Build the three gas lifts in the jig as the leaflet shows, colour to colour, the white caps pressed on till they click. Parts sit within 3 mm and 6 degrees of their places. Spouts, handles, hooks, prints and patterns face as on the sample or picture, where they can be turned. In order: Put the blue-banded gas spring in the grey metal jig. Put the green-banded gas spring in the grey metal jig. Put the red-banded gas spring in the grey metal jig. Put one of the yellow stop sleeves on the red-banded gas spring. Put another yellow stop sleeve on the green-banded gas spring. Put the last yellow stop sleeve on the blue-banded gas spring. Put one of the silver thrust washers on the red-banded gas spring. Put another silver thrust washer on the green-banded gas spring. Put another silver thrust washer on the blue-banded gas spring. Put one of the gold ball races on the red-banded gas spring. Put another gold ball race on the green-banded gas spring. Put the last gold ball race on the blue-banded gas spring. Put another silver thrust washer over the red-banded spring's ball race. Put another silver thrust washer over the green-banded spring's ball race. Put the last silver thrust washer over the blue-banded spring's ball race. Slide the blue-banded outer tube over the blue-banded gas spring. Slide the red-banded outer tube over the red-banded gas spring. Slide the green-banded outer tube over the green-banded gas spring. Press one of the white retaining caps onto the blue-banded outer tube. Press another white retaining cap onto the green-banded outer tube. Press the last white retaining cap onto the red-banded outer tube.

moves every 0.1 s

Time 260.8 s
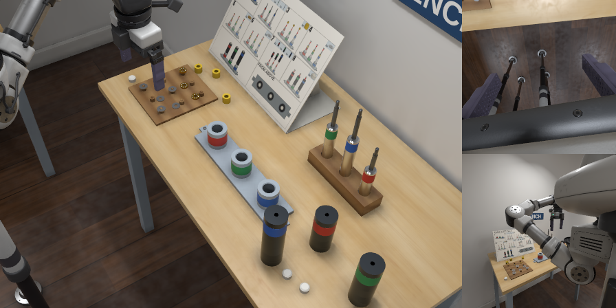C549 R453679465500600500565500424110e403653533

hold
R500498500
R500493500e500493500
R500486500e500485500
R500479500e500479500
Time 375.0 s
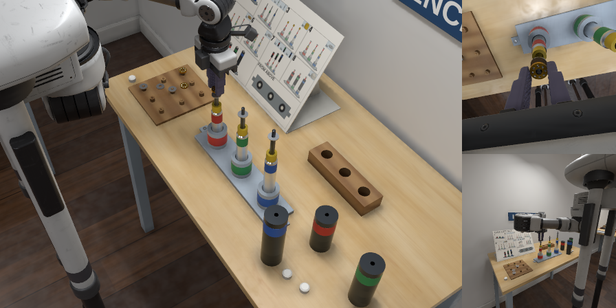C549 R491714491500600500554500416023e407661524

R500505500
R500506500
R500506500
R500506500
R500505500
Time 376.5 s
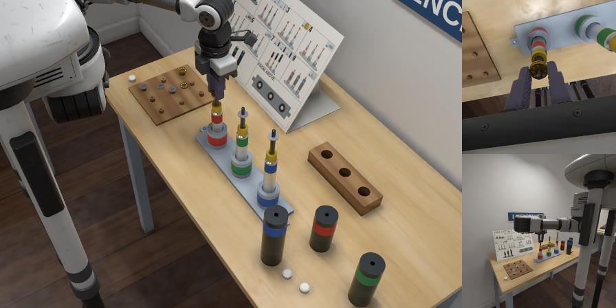C549 R491718491500600500554500416023e406663524

hold
hold
hold
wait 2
R500490501
R499481503
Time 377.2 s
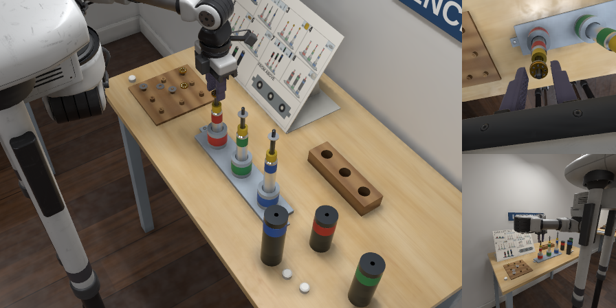C549 R491716492500600500554500416032e406662524

R494480512500499500500
R489486522500498500503
R485497531500497500500
R483508535500497500500
R482520539500497500500
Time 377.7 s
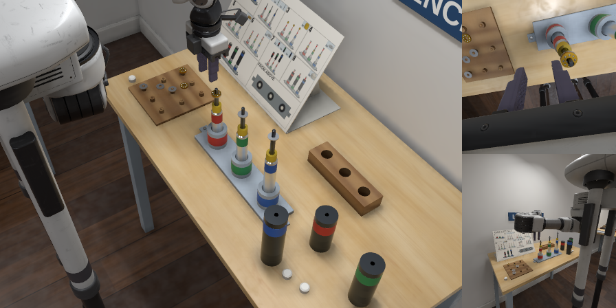C549 R486711501500600500556500417035e396661521

R483528540500497500500
R483534541500497500500
R483537540501496500500
R484537539501496500500
R484537538501496500500
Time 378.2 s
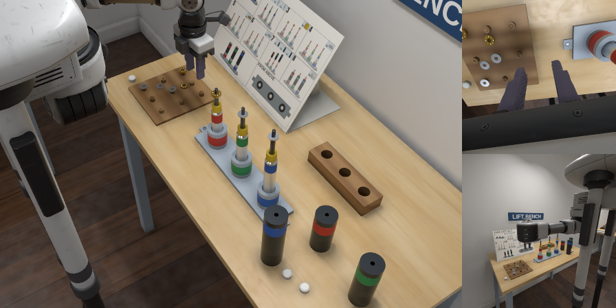C549 R475729524500600500562500421035e385670516

R485537538500497500500e492520494
R485538538500497500500
R485536537501497500500
R486533534501496500500
R489525526
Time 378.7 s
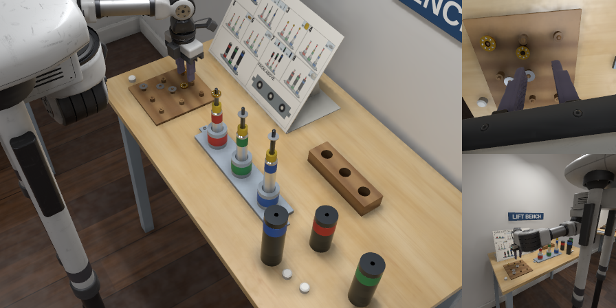C549 R467748544500600500566500425035e383679514

R492517518500498500500
R496508509
R499503503
hold
hold
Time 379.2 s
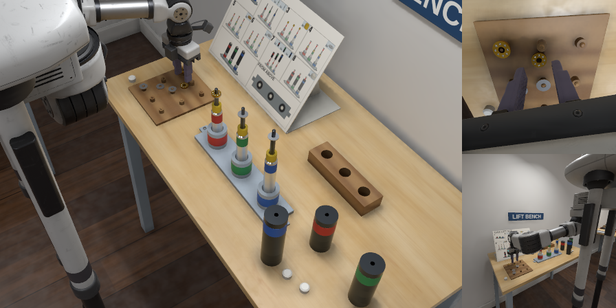C549 R465753548500600500568500426035e383680514

R500506500
R500512500
R500516499
R500515500
R500513500
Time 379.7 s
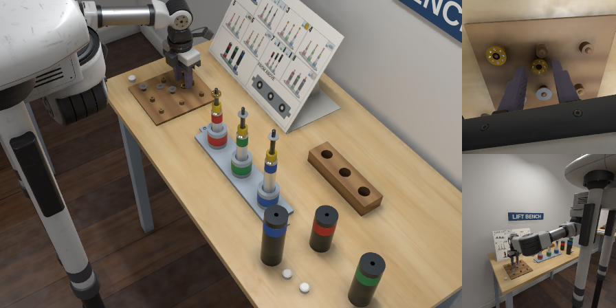C549 R465759548500600500568500426035e383683514

R500511500e501510498
R500507500e501506499
Re501502500
R500500500
R500500500501500500465
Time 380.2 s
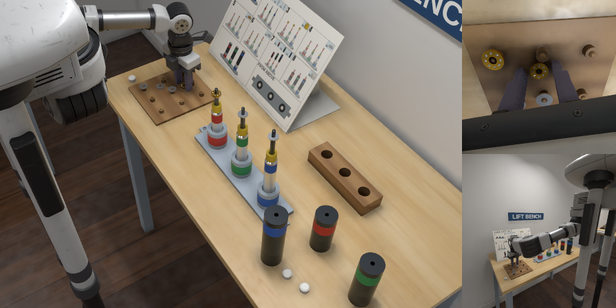C549 R465762548500600500568500426035e384685513

R500500500
R500500500500500500500
hold
hold
hold
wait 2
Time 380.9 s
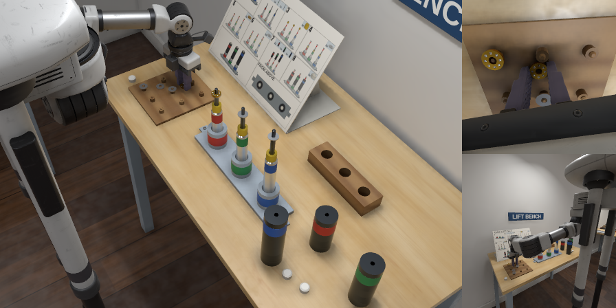C549 R465762548500600500568501426022e384685513

R500489500
R501479499
R503470495
R508467488
R515466478e503487504
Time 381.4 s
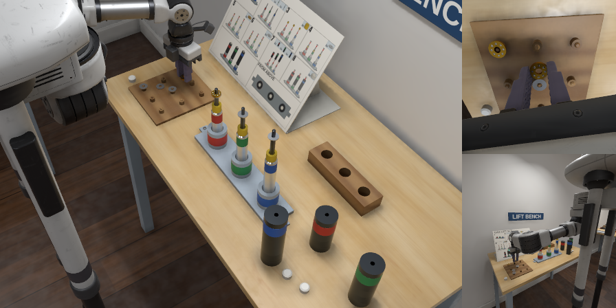C549 R466752547500600501568501426022e383679514

R522468469e509491506
R525470464
R526472462
R527473462
R527473462
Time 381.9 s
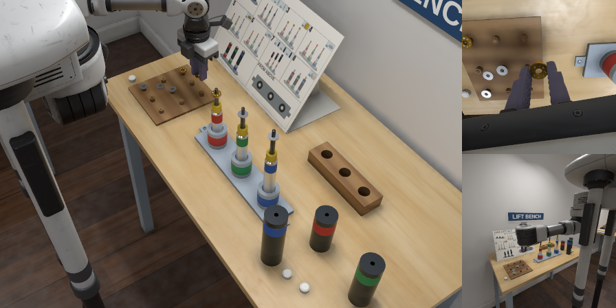C549 R480735528500600501568501426022e390673518

R527474462
R526474462e528492510
R526474461
R526474461
R525474460
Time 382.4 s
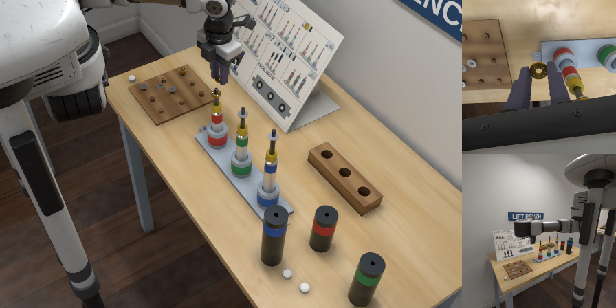C549 R492722510500600501568501427022e405668524

R524474460
R522475459
R519476458
R515478456
R512480456
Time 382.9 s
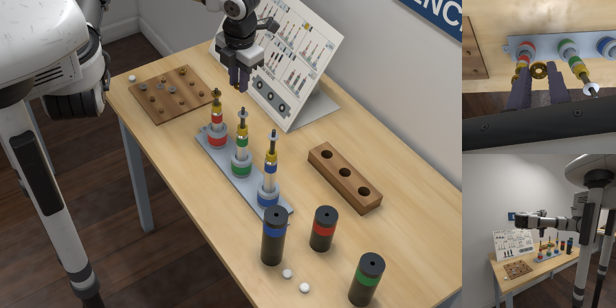C549 R505708486500600501568501427022e424659526

R508486459
R505491465
R503495473
R502497480
R500500489
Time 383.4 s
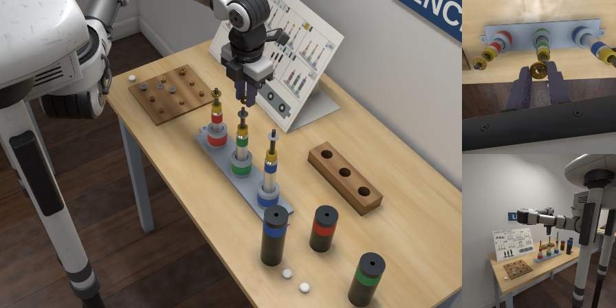C549 R508703469500600501568500426022e437655525

hold
R500500500
hold
hold
hold
R499501499
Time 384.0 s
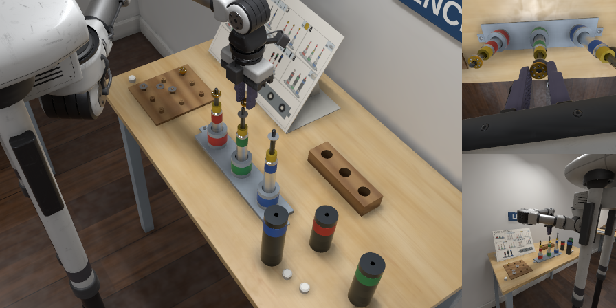C549 R508703468500600500568500426022e438655525

R497502498
R496503497
R497503497
R498504498
R499505499
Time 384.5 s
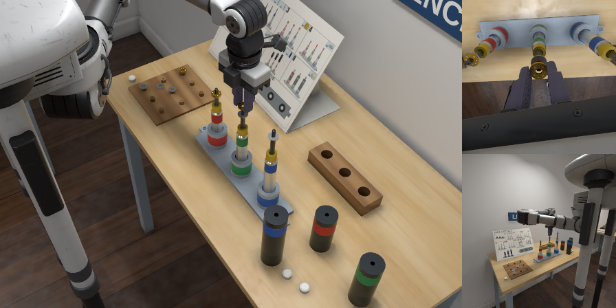C549 R506705467500600500568500426022e437655525

R500505500
R500505500
R500506500
R500506500
R500506500
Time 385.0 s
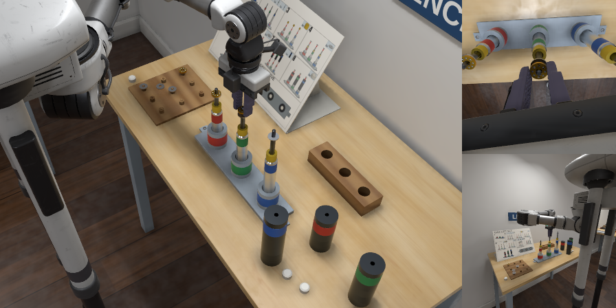C549 R506708467500600500568500426022e437657525

R500506500
R500506500
R500505500
R500504500
R500500500
hold
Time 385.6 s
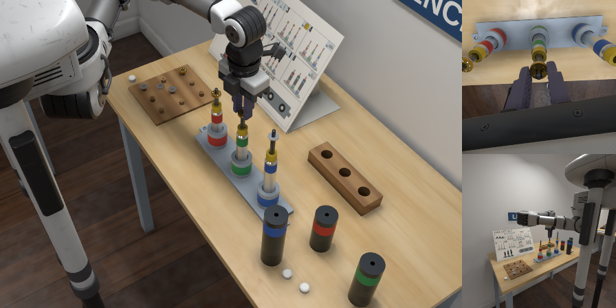C549 R506710467500600500568500426022e437658525

hold
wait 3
R500500500500500500510
hold
hold
hold
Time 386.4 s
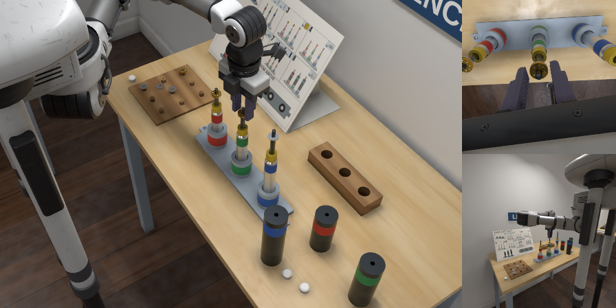C549 R506710467500600500568500426032e437658525

hold
hold
R500489501
R500480503
R500480514500499500500
R499488526500499500503
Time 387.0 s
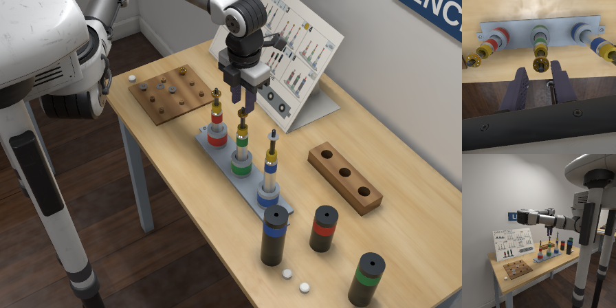C549 R506704469500600500568500427032e436655525

R498498536500498500500
R496508541500498500500
R492517546500498500500
R488522549500498500500
R483525549500497500500
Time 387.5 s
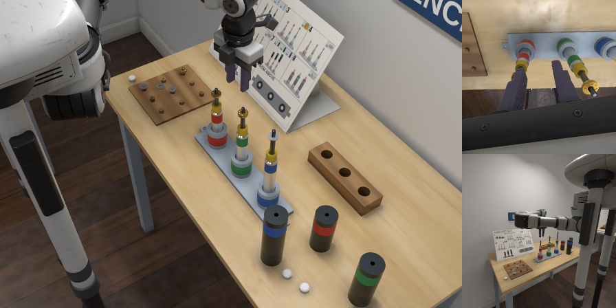C549 R503709491500600500570500429035e420660526

R480526547501497500500
R477527546501498500500
R476527545501498500500
R476527545500497500500
R476527545500497500500
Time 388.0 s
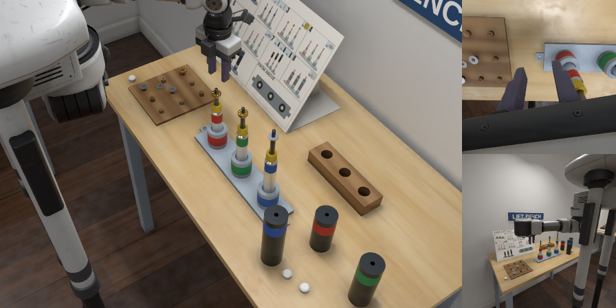C549 R491723515500600500574500432035e400668522

R475528545500498500500e475514491
R475528545501498500500e479515491
R475528544501497500500e481515491
R475527544
R475527544500498500500
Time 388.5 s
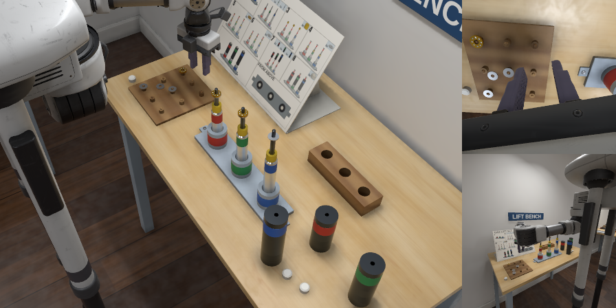C549 R477738539500600500576500436035e389675518

R475527544500497500500
R476526543501497500500
R477525539501498500500
R482519531501498500500
R488513521
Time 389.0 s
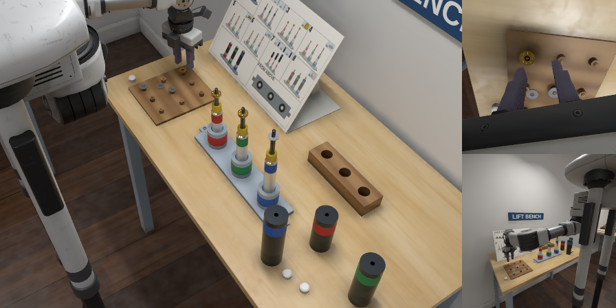C549 R465751559500600500579500439035e386679516

R495506511
hold
hold
hold
hold
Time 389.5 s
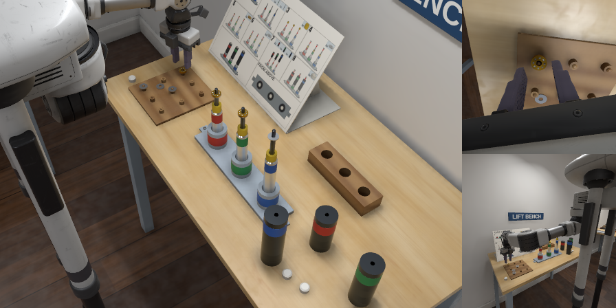C549 R463752562500600501579501439035e387680516

R500507500e501507499
R500514500
R500516500
R500513500
R500508500
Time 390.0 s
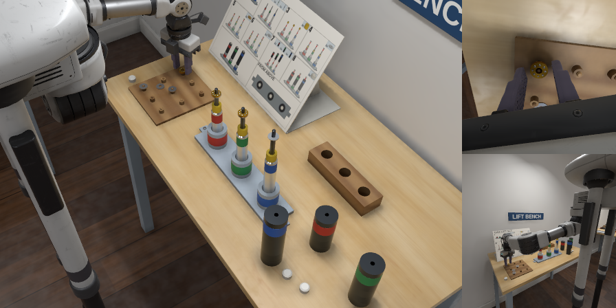C549 R463758562500600501579501439035e387683515

hold
hold
R500500500500500500465
hold
hold
hold
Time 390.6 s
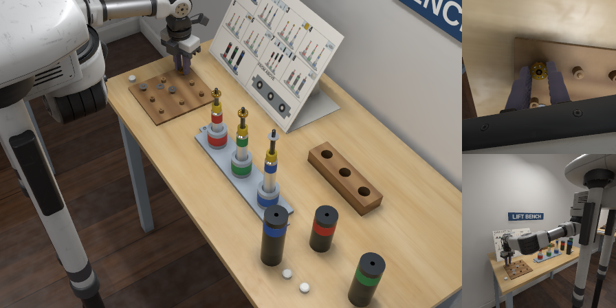C549 R463759562500600501579501439022e388683515

hold
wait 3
R500490499
R501479497
R506470488
R512467477
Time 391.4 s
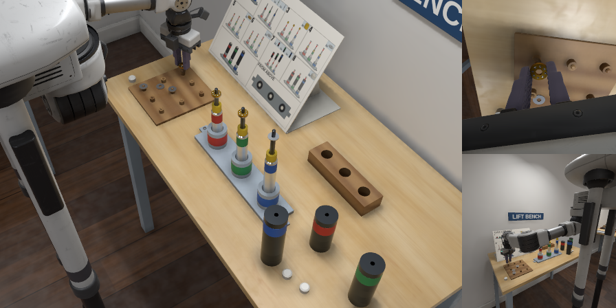C549 R464751560500600501579501439021e386680516

R517467467e500489502
R520469461
R521471459
R521471459
R522471459
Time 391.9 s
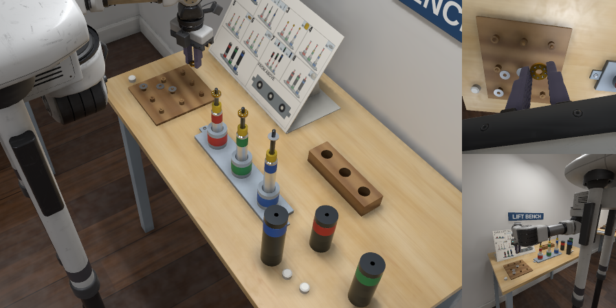C549 R475735541500600501579501439021e387673517

R522472458
R522473458
R522474458e520491508
R523474458e524491509
R523474457e526489509
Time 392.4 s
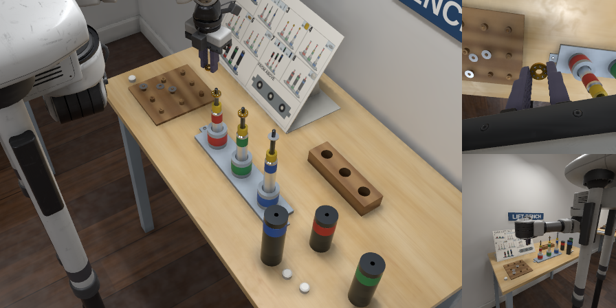C549 R485722521500600501579501439021e397667521

R522475457e530488509
R522474457
R522477456
R522478456
R522479455
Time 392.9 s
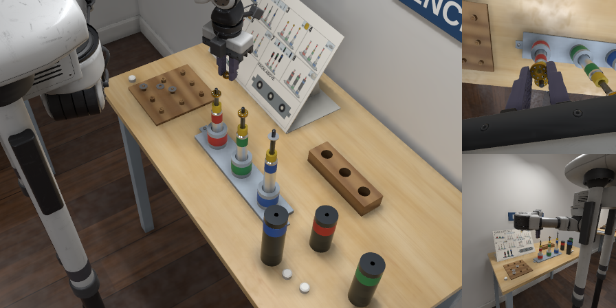C549 R499708496500600501579501439021e414659525

R522481454
R522483453
R522486452
R522488452
R522490451
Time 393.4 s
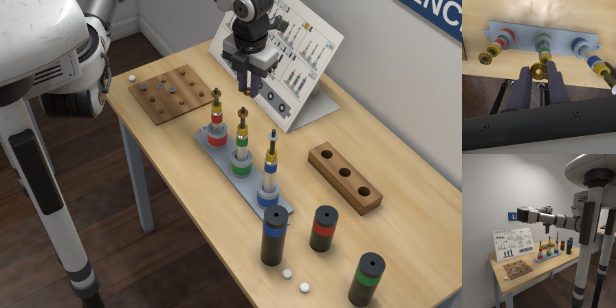C549 R510699471500600501579500439021e438651524

R522491452
R520493453
R518495460
R514497467
R511499475
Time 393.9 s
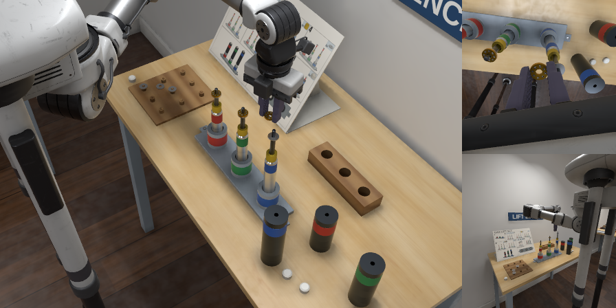C549 R520696449500600501579500439021e462645517

R508500481
R505500490
hold
hold
hold
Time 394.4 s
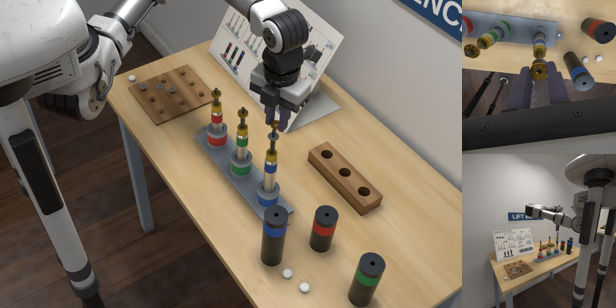C549 R523696444500600500579500439021e466645514

R499501499
R498502497
R497502497
R498503497
R499504498
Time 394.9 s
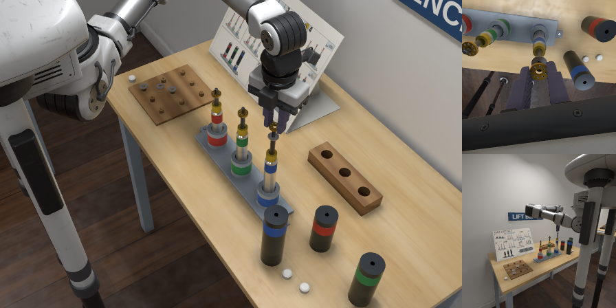C549 R522697443500600500579500439021e467645514

R499506499
R499506500
R500506500
R501505500
R500505500
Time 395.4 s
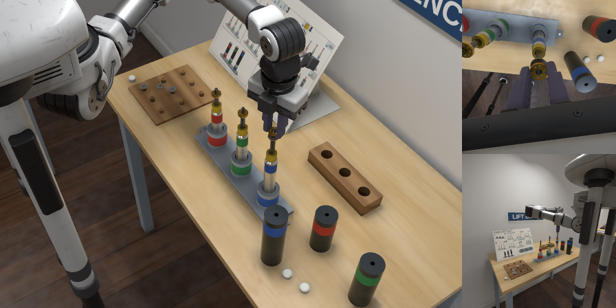C549 R522700442500600500579500439021e467646514

R500505500
R500506500
R500506500
R500505500
R500504500
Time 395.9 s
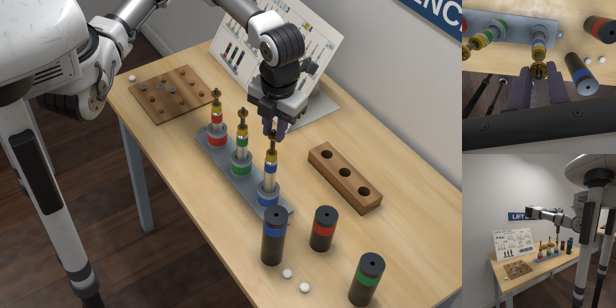C549 R522702442500600500579500439021e467647514

hold
R500500500
hold
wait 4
R500500500500500500511
hold
